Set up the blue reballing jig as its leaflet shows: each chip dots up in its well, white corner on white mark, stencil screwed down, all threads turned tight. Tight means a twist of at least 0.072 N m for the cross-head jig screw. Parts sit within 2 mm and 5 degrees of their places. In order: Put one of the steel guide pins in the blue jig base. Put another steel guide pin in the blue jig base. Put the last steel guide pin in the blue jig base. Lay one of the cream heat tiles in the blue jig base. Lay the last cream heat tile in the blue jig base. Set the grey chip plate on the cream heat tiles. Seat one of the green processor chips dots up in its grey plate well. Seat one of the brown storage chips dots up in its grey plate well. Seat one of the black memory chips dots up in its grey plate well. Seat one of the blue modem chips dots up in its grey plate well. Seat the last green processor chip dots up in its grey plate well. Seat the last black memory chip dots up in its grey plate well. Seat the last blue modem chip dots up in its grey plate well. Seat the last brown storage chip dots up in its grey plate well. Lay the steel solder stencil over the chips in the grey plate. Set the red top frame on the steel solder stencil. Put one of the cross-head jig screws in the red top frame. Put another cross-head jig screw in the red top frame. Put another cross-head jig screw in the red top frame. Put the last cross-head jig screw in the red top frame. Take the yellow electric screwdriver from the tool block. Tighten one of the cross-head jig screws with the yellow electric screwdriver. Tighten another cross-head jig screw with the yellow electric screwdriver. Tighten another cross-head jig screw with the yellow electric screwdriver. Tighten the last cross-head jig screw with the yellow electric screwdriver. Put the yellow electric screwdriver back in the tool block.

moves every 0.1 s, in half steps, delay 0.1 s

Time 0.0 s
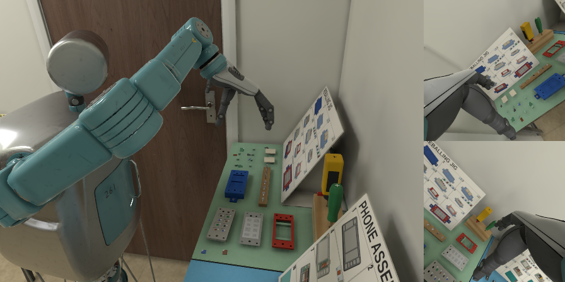C527 R514573421500600500598500481096t515488623i521606624m504606625e463542359 L506582518500600500402500519096t515512623i521394624m504394625e445583562

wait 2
R500502500 L500502500
Re499496499 Le504506499
Re499492499 Le506506497
Re500488497 Le506506497
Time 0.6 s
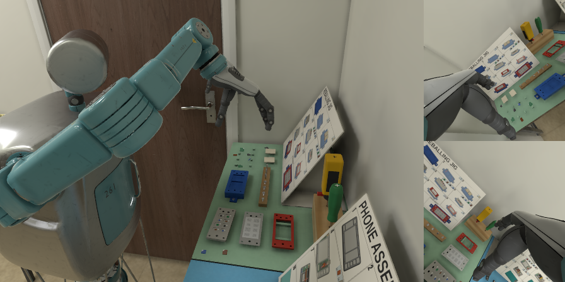C527 R514573421500600500598500481096t515488623i521606624m504606625e463541359 L506583518500600500402500519096t515512623i521394624m504394625e446583562

Re500488497 Le506508494
Re499486496 Le506508494
R501504499e497486497 Le504508493
Re497482497 Le501506493
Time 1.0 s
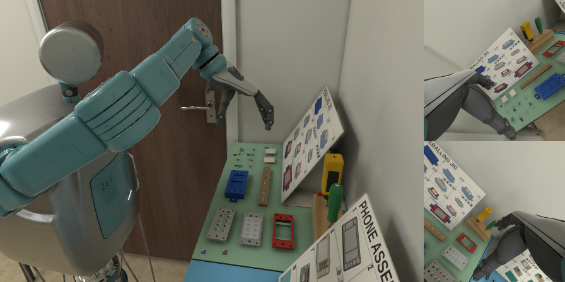C527 R514573421500600500598500481096t515488623i521606624m504606625e463539358 L506583518500600500402500519096t515512623i521394624m504394625e447585561

Re497480497 L500502500e497504492
Re497478497 Le496502490
Re499480499 Le493502490
Re499478499 Le491500489
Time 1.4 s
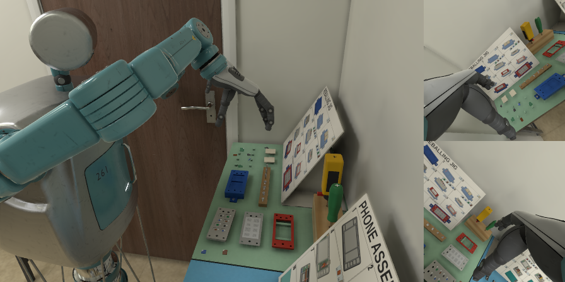C527 R514573421500600500598500481096t515488623i521606624m504606625e462535358 L506583518500600500402500519096t515512623i521394624m504394625e446586559

Re499476499 Le489498489
Re499476499 Le486496489
Re497476500 Le484494490
Re497478500 Le483492492
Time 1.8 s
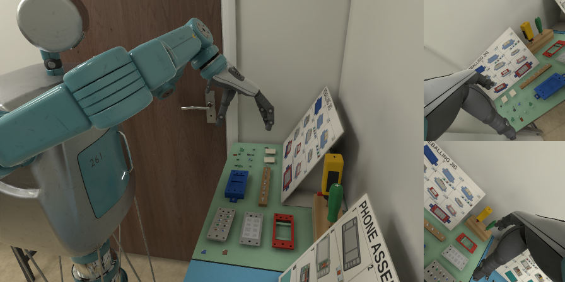C527 R514573421500600500598500481096t515488623i521606624m504606625e461530357 L506583518500600500402500519096t515512623i521394624m504394625e444586557

Re500480500 Le483492492
Re499480501 Le482490490
R499500501e499478501 Le482488490
Re499478501 Le482488490
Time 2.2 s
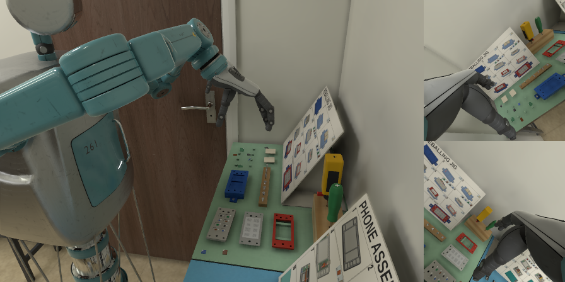C527 R514573421500600500598500481096t515488623i521606624m504606625e461525357 L506583518500600500402500519096t515512623i521394624m504394625e440584555

Re499480501 L500500500e480488492
Re499480501 Le480486492
Re499480501 Le480484492
Re499480501 Le479484490
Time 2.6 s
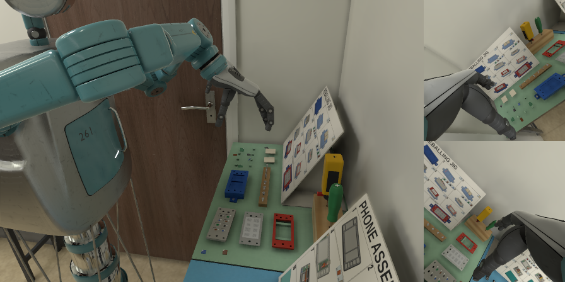C527 R514573421500600500598500481096t515488623i521606624m504606625e461521358 L506583518500600500402500519096t515512623i521394624m504394625e436581553

Re499478501 Le479482490
R500498500e499478501 Le479482490
Re499482501 L500498500e482484490
Re499486501 Le487486493
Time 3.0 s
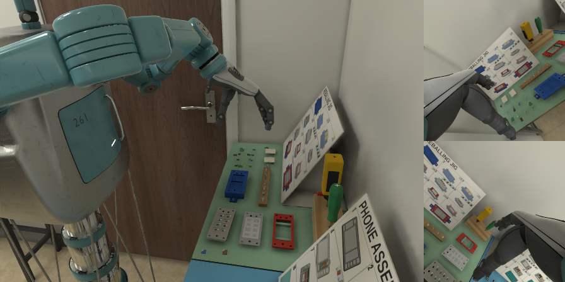C527 R514573421500600500598500481096t515488623i521606624m504606625e461516358 L506583518500600500402500519096t515512623i521394624m504394625e432577551

Re499490501 Le490490496
Re500492500 Le491492497
hold
hold
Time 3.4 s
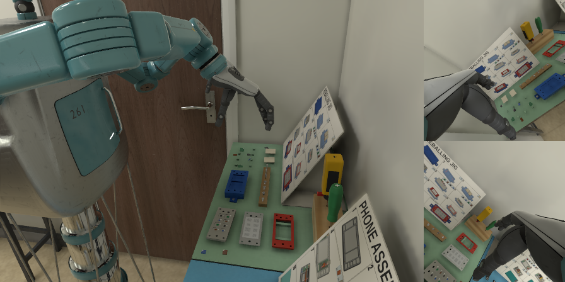C527 R514573421500600500598500481096t515488623i521606624m504606625e461514358 L506583518500600500402500519096t515512623i521394624m504394625e429575550

hold
hold
R499500499 L500498497
R489508492 L501506482500502500500
R476522485500498500500 L505514463500504500500
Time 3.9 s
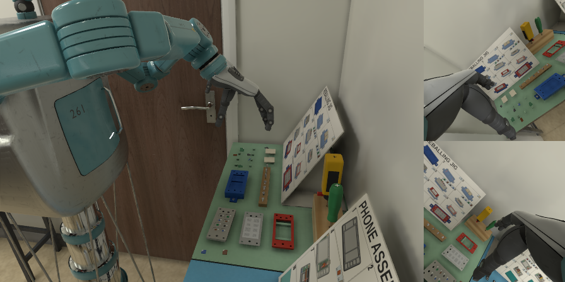C527 R513573421500600500598500481096t515488623i521606624m504606625e461514358 L506583518500600500402500519096t515512623i521394624m504394625e429575550

R460542475 L510524436500506500500
R446556466500496500500 L512534414500508500500
R438564461e490520453 L514538401500510500500
R435566461500496500500e490520456 L514538398499512499500
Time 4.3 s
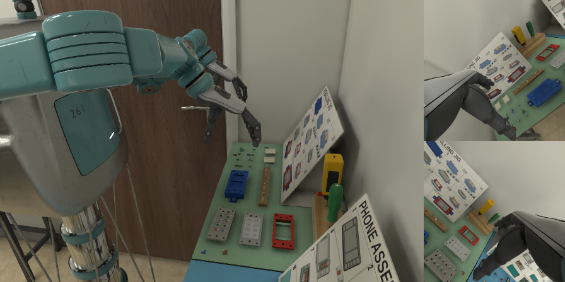C527 R504583415501600500599499483096t515488623i521606624m504606625e459517352 L508589503499600500403499524096t515512623i521394624m504394625e433577547

R435568461500496500500 L514540398499512499500e534534443
R435568461499496501500 L514542401499510499500
R436568459500496503500 L514540401500510500500
R438570461501496501500 L514540401500510500500
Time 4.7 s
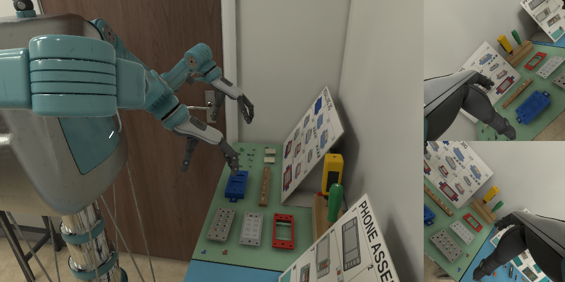C527 R490597407501600500599499486096t515488623i521606624m504606625e457522343 L510597482500600500405500532096t515512623i521394624m504394625e441583536

R442574465500496500500 L514540398499510499500
R449580469e489552480 L512542400499510499500
R460586475499498501500e490554487 L512548405499510499500
R472586483e493554496 L514558412499510499500
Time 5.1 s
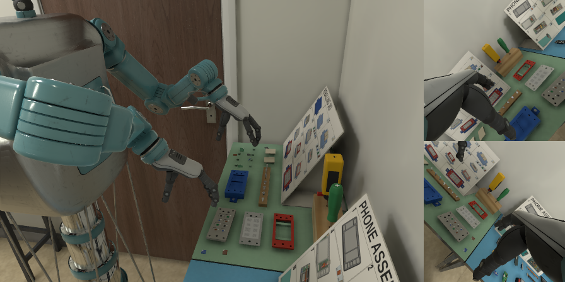C527 R478613400500600500599500488096t515488623i521606624m504606625e454533336 L513606460500600500408500538096t515512623i521394624m504394625e447589521

R484570490500498500500e494546503 L511574426500508500500
R493548496 L508582446500506500500
R497524500 L503572469
R499508501 L500554489499502499500
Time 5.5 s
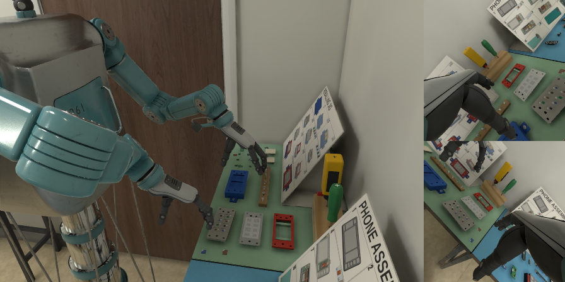C527 R475627398500600500599500490096t515488623i521606624m504606625e452543336 L515622446499600501410499543096t515512623i521394624m504394625e448593510

R500500500 L500530500
hold
hold
hold
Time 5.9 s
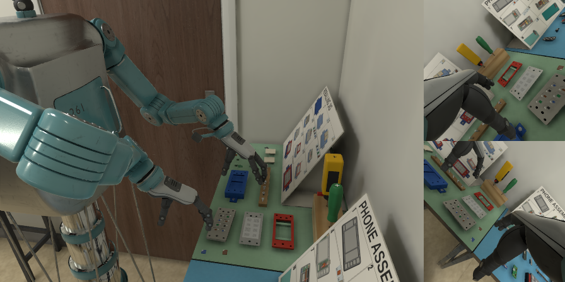C527 R475627398500600500599500490096t515488623i521606624m504606625e452544336 L515627445500600500410500544096t515512623i521394624m504394625e446594509

L500500500
Re483530483
Re463560469
Re452574466
Re449574475
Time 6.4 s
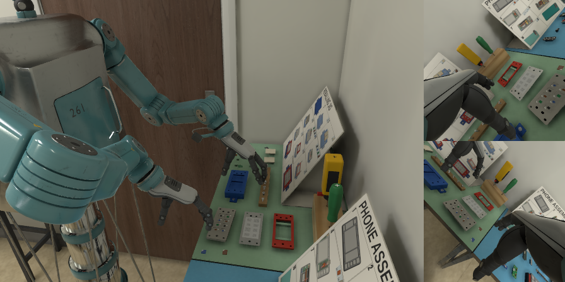C527 R475627398500600500599500490096t515488623i521606624m504606625e449550333 L515627445500600500410500544096t515512623i521394624m504394625e446594509

Re446574481 L500500500
Re445572488
Re445570496
Re443568503
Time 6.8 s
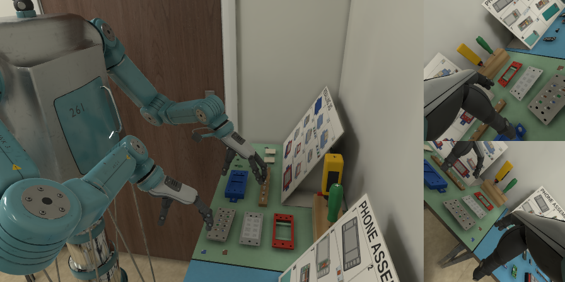C527 R475627398500600500599500490096t515488623i521606624m504606625e438565329 L515627445500600500410500544096t515512623i521394624m504394625e446594509

Re443566509
Re442564516
Re442562522
Re441560529
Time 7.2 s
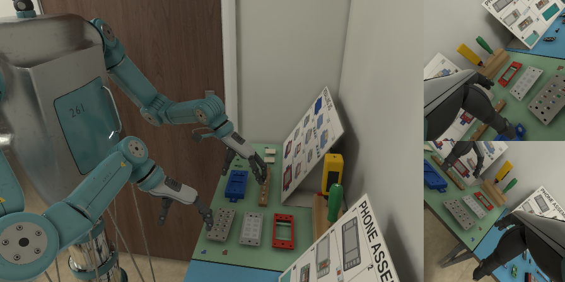C527 R475627398500600500599500490096t515488623i521606624m504606625e426579331 L515627445500600500410500544096t515512623i521394624m504394625e446594509

Re439558536
Re439554541
Re439552550
Re440548556
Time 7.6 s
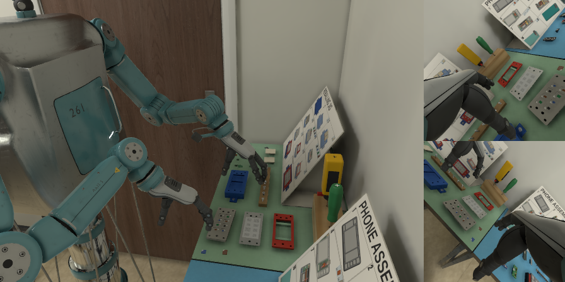C527 R475627398500600500599500490096t515488623i521606624m504606625e413591338 L515627445500600500410500544096t515512623i521394624m504394625e446594509

Re441542563
Re459528547
hold
hold
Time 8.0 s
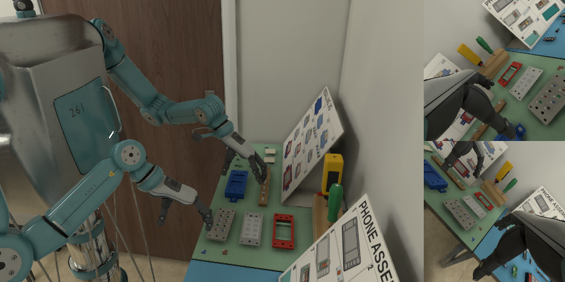C527 R475627398500600500599500490096t515488623i521606624m504606625e402599349 L515627445500600500410500544096t515512623i521394624m504394625e446594509

hold
hold
hold
B503504506
B510514520
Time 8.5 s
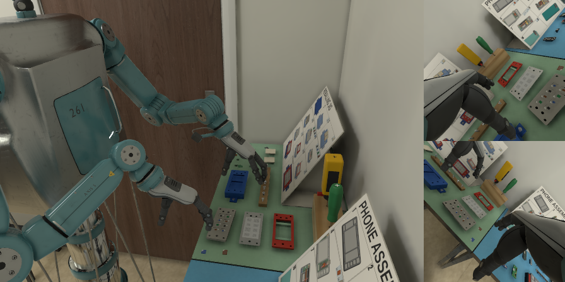C527 R475627398500600500599500490096t515488623i521606624m504606625e402600350 L515627445500600500410500544096t515512623i521394624m504394625e446594509

B519528537
B526538549
B528541554
B526538551
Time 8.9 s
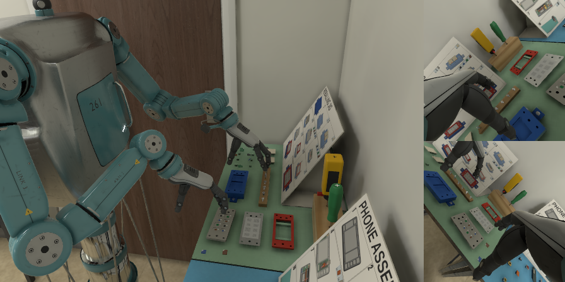C527 R487627415500600500600500500096t515488623i521606624m504606625e419600360 L522627467500600500406500535096t515512623i521394624m504394625e447594524

B520529539
B511516522
hold
hold
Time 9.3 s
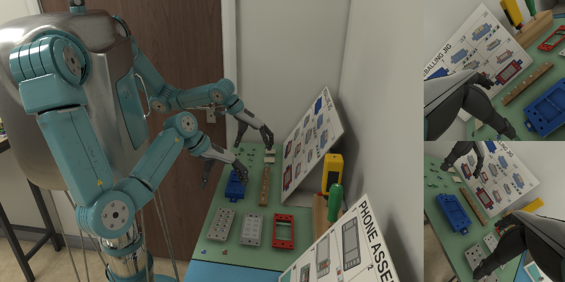C527 R501627440500600499599500512096t515488623i521606624m504606625e439600376 L529627495500600500403500523096t515512623i521394624m504394625e447594541

hold
hold
hold
hold
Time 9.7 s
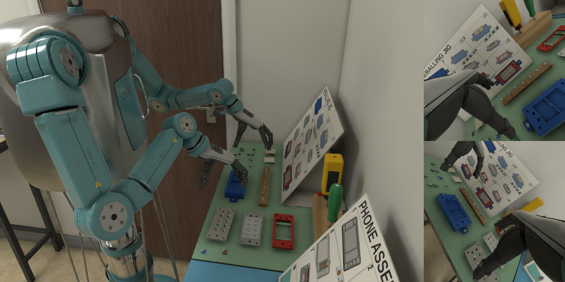C527 R500627438500600500599500512096t515488623i521606624m504606625e439600375 L528627493500600500403500523096t515512623i521394624m504394625e447594541

hold
hold
hold
hold
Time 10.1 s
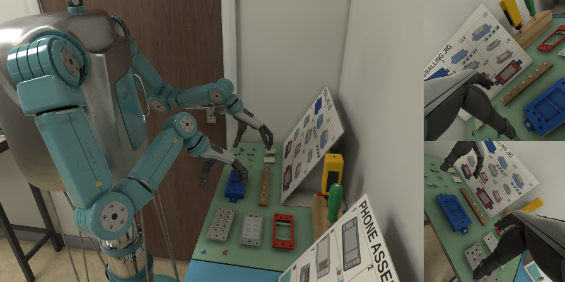C527 R500627438500600500599500512096t515488623i521606624m504606625e439600375 L528627493500600500403500523096t515512623i521394624m504394625e447594541

hold
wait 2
Li499500500m500505500
Li497500500m500529496
Li496500500m501553477
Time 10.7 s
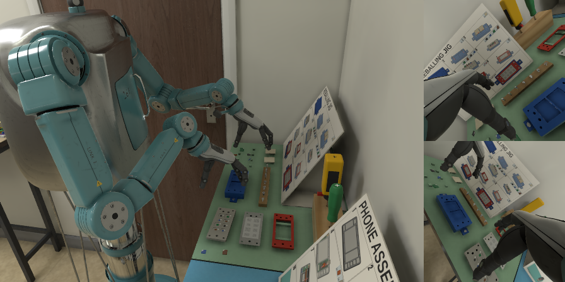C527 R500627438500600500599500512096t515488623i521606624m504606625e439600375 L528627493500600500403500523096t515512623i521394624m504398625e447594541

Li495500500m502551460
Lm501530456
hold
Lm500501490
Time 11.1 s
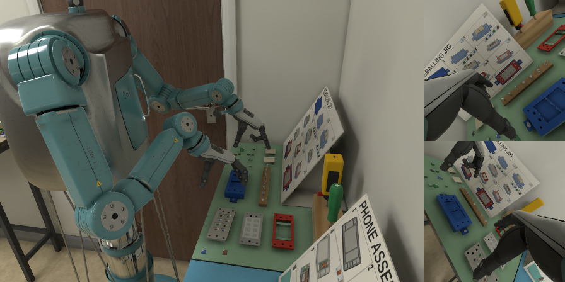C527 R500627438500600500599500512096t515488623i521606624m504606625e439600375 L528627493500600500403500523072t515512623i515395624m506456581e447594541

Lm500500497
hold
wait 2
L508512497500510500500t500495502i500510502
L520528491500522500500t500490502i500516501
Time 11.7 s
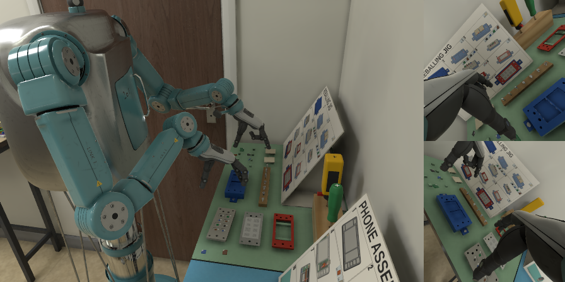C527 R500627438500600500599500512096t515488623i521606624m504606625e439600375 L528627493500600500403500524072t515512623i515395624m506456575e447594541

L534548483500540500500t500489501i500515496
L542562477500552500500t500489499i500512490
L545564477500554500500t500491495i501511483
L542558480499548499500t500490489i501511487
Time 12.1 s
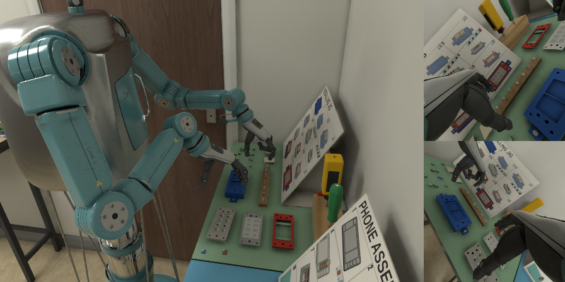C527 R500627438500600500599500512096t515488623i521606624m504606625e439600375 L536638490500600501415499552047t515498624i515417618m506456575e453591540

L530544487499532499500t500488484i501510493
L514528494499516499500t500489487i501510499
L504514499t501488492i502512500
L500504500500502500500t501490497i501505500
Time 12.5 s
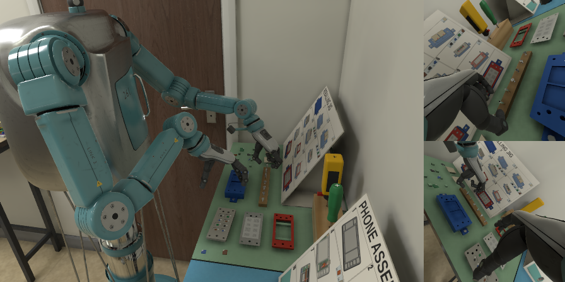C527 R500627438500600500599500512096t515488623i521606624m504606625e439600375 L541646487500600500427500568025t516483608i517430608m506456575e461587536

Lt501489499i500505500
L500500500t501492500i500503500
Lt501494500
Lt500503499i501503498m500500499
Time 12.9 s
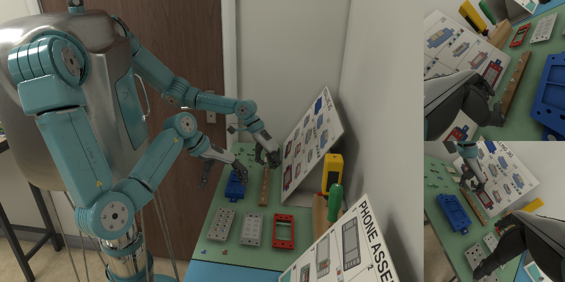C527 R500627438500600500599500512096t515488623i521606624m504606625e439600375 L541646487500600500427500569010t517471607i518437608m506456574e461587536

Lt500497497i501508496m500500497
L500502500t500499500i499500500m501500500
L500506500t500498501i499498502m500500501
L501506499t500498500i500501500m500500501
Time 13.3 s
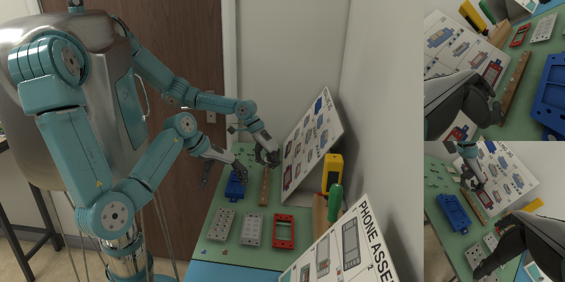C527 R500627438500600500599500512096t515488623i521606624m504606625e439600375 L541647487500600500427500568006t517469606i518440607m506456573e461587536

L501506499t500500501i500499500m500500501
L500506500
L500506500
L500508500
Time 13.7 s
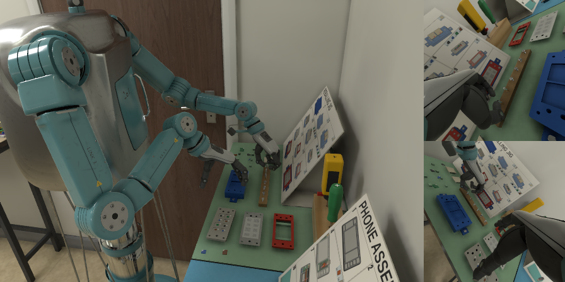C527 R500627438500600500599500512096t515488623i521606624m504606625e439600375 L541648487500600500427500568006t517469607i518438607m506457574e461587535

L500506500
L500510500
L500516500
L500516500
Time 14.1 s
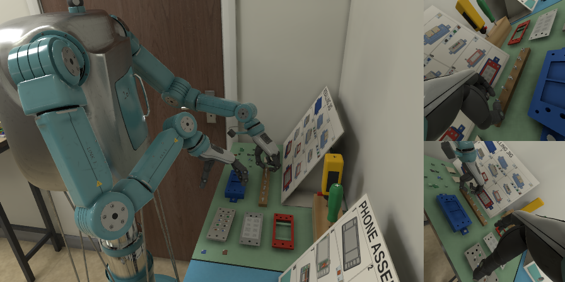C527 R500627438500600500599500512096t515488623i521606624m504606625e439600375 L541650487500600500427500568007t517469607i518438607m506456574e462587535

hold
hold
hold
Lt500495500i500504501
hold
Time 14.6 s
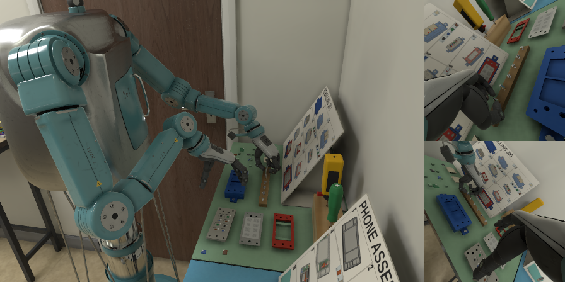C527 R500627438500600500599500512096t515488623i521606624m504606625e439600375 L541652487500600500427500568007t517469607i518438607m506456574e462588534

Li500505500
Li501505500
Lt500499500i501505500
Lt500498500i501505500
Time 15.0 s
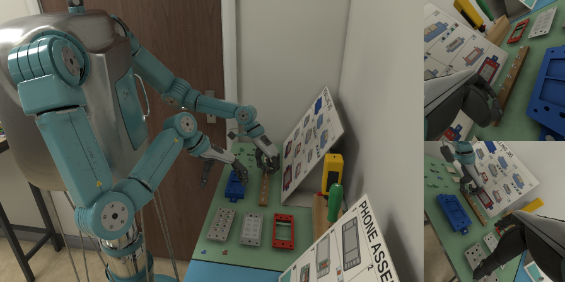C527 R500627438500600500599500512096t515488623i521606624m504606625e439600375 L541652487500600500427500568000t517464607i519444608m506456574e462588534

Lt500501499i500501499
Lt501499498i500502498m500500499
Lt501496497i501504497m500500497
Lt501495497
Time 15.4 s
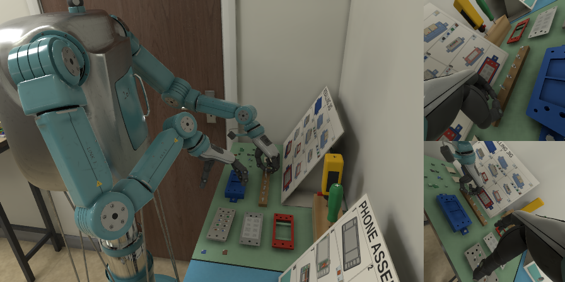C527 R500627438500600500599500512096t515488623i521606624m504606625e439600375 L541652487500600500427500568000t518464606i519446608m506456574e462588534

L500492500t501495498i501505498m500500497
L499476499t500495498m500500497
L494462500m500500497
L486452500499500499500i500506497m500500497
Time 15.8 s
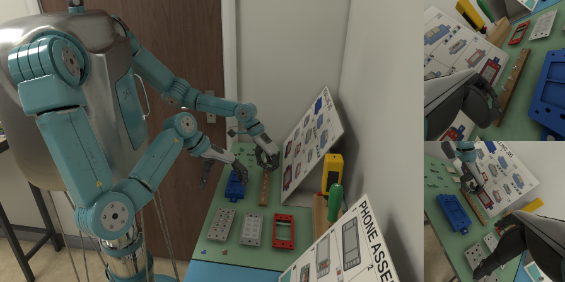C527 R500627438500600500599500512096t515488623i521606624m504606625e439600375 L541648487500600500427500568000t518463606i520447608m507456570e461587535

L462458499497500497500t501495498m500500497
L426476495494500494500
L407494495493500493500m500500497
L409502495493502493500
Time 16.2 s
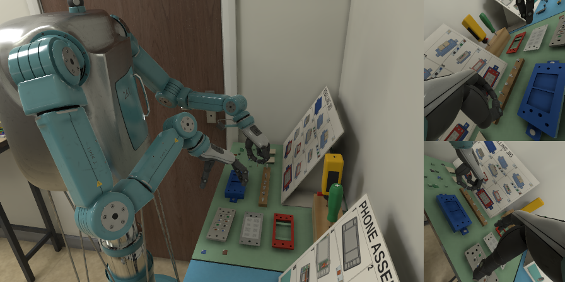C527 R500627438500600500599500512096t515488623i521606624m504606625e439600375 L530641486503600498427504568000t518463606i519447608m507456566e454590542

L434512496496502496500
L466524497m500499498
L489526497
L499516499499500501500
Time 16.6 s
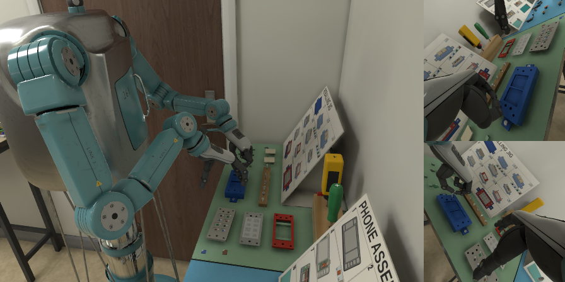C527 R500627438500600500599500512096t515488623i521606624m504606625e439600375 L519644486506600495428508569000t518463606i519447608m507456563e442593548

L500504500
hold
hold
L501504501
L501508501
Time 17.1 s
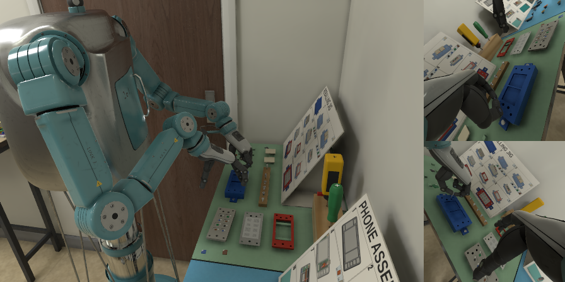C527 R500627438500600500599500512096t515488623i521606624m504606625e439600375 L519646486506600494428508569000t518463606i519447608m507455563e441594548

L500512500
L500516500
L499518499
L500516500
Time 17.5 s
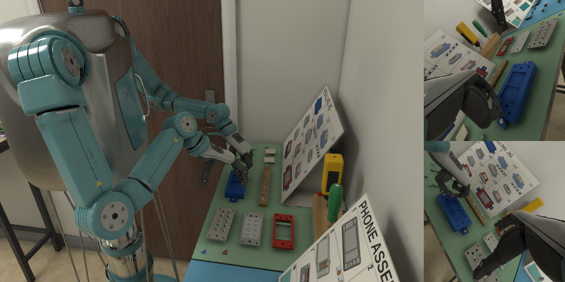C527 R500627438500600500599500512096t515488623i521606624m504606625e439600375 L519648486506600494428508569000t518463606i519447608m507455563e441594547

L500510500
hold
hold
hold
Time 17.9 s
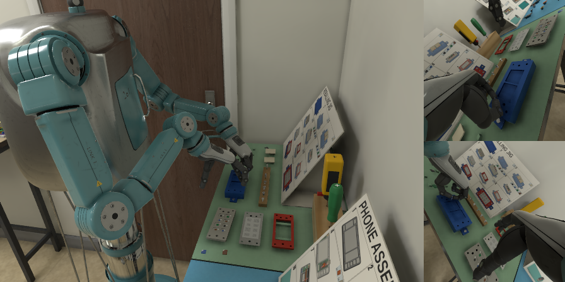C527 R500627438500600500599500512096t515488623i521606624m504606625e439600375 L519650486506600494428508569000t518463606i519447608m507455563e441594546

Lt500497499i501503498
Lt500501500i500501500
Li500499500
Lt500502500i500498500
L500500500t500502500i500497500
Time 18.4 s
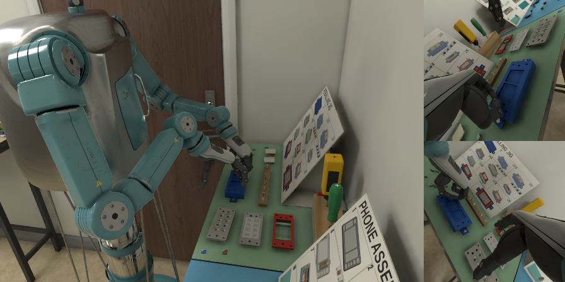C527 R500627438500600500599500512096t515488623i521606624m504606625e439600375 L519650486506600494428508569000t518465606i519446608m507455563e441594546

Lt500503500i499497500
Lt500505501i499493500m500501504
Lt500503500m500502507
Lt500501500m500502507
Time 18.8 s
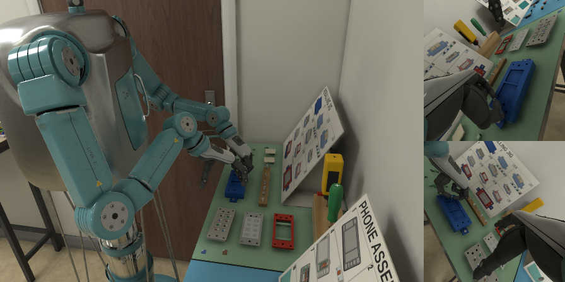C527 R500627438500600500599500512096t515488623i521606624m504606625e439600375 L519650486506600494428508569004t518468606i518442608m507456564e441594546

Lm500500506
L500492500m500499504
L500476500m500499503
L508468497
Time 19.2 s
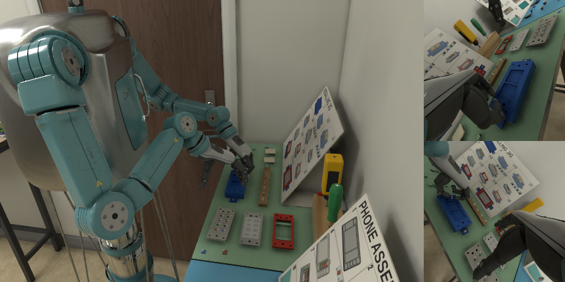C527 R500627438500600500599500512096t515488623i521606624m504606625e439600375 L519650486506600494428508569007t518469606i518438608m507457572e441594547

L525470491501500501500
L549480484504500504500
L571492477506500506500
L579498474506500506500
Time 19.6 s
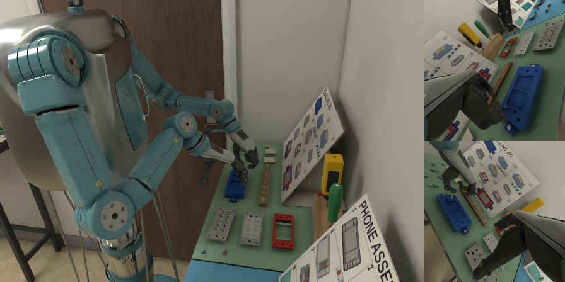C527 R500627439500600500599500512096t515488623i521606624m504606625e439600375 L524644484504600496427506569007t518469606i518438608m507456574e447593545

L571500477506500506500
L549506484504500504500
L525516491
L508518497
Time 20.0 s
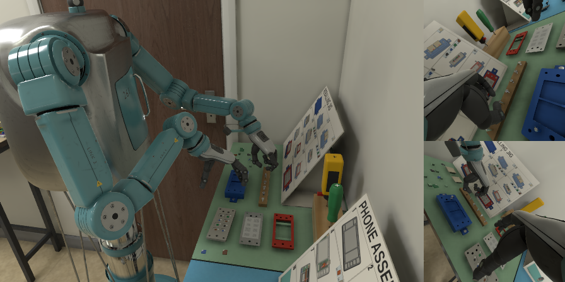C527 R500627438500600500599500512096t515488623i521606624m504606625e439600375 L538644480500600499427500569007t518469606i518438608m507456574e460588534

L501510501501500499500
hold
hold
L500510500
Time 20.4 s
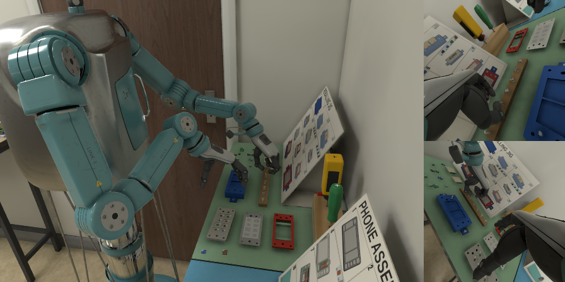C527 R500627438500600500599500512096t515488623i521606624m504606625e439600375 L539647479500600500428500569007t518469606i518438608m507456574e461588532

L501520501500498500500
L500524500
L500522500
hold
